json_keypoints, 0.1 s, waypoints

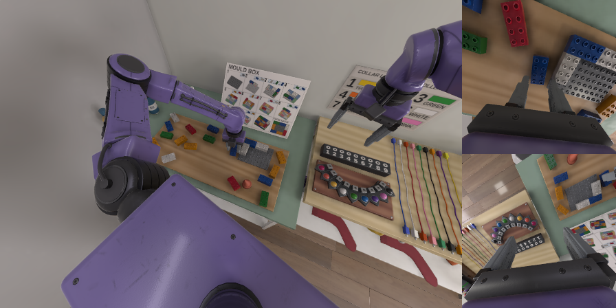R 537 -55 355, 0 0 -100, 0 100 0, 94. L 437 286 65, 0 0 -100, 40 -92 0, 41. Base. Head 38 59. Camera 103 43 703, 40 31 -86, 61 -79 0
{"right": {"points": [537.0, -55.2, 475.2, 537.0, -112.2, 355.2, 537.1, 1.8, 355.2]}, "left": {"points": [436.6, 285.8, 184.8, 449.2, 257.7, 65.0, 425.1, 313.4, 64.7]}, "base": [0.0, 0.0, 0.000], "head": [0.662, 1.033]}

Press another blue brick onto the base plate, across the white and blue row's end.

{"right": {"points": [537.5, -56.8, 474.7, 537.5, -113.8, 354.7, 537.6, 0.2, 354.7]}, "left": {"points": [434.5, 287.0, 180.9, 446.8, 259.2, 60.9, 422.6, 314.8, 60.9]}, "head": [0.656, 1.033]}
